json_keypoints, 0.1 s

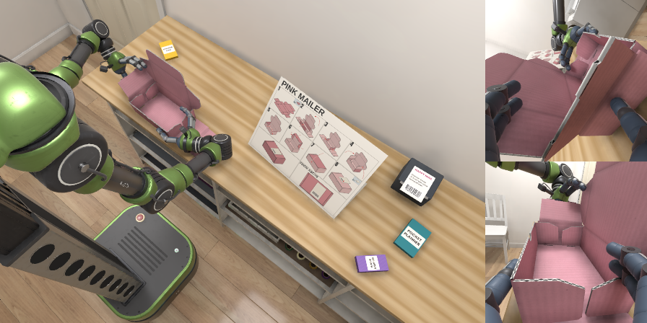R 453 30 66, 21 98 -5, 95 -19 23, 103, tips 0 -62 146, 12 56 147, -12 60 146. L 494 234 116, 8 -98 -17, -30 14 -94, 108, tips 0 64 146, 12 -62 147, -12 -61 147. Base. Camera 57 -640 1117, 36 30 -88, 64 -77 0
{"right": {"points": [427.4, -87.1, 72.0, 394.3, 41.9, 52.0, 511.2, 18.1, 79.6], "thumb": [0.0, -61.7, 145.6], "index": [11.5, 56.0, 146.9], "middle": [-11.5, 59.8, 146.0]}, "left": {"points": [484.6, 352.1, 136.8, 474.5, 243.6, 55.3, 513.1, 225.1, 176.3], "thumb": [0.0, 63.8, 145.8], "index": [11.5, -62.1, 146.8], "middle": [-11.5, -61.4, 147.0]}, "base": [0.0, 0.0, 0.000]}

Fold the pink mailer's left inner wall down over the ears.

{"right": {"points": [427.2, -87.7, 67.0, 394.1, 41.1, 49.1, 509.9, 17.9, 71.9], "thumb": [0.0, -60.4, 145.9], "index": [11.5, 56.0, 146.8], "middle": [-11.5, 57.7, 147.1]}, "left": {"points": [470.4, 357.8, 140.4, 474.3, 250.1, 53.8, 517.6, 235.1, 183.2], "thumb": [0.0, 67.1, 146.2], "index": [11.5, -66.9, 146.8], "middle": [-11.5, -67.1, 147.0]}}
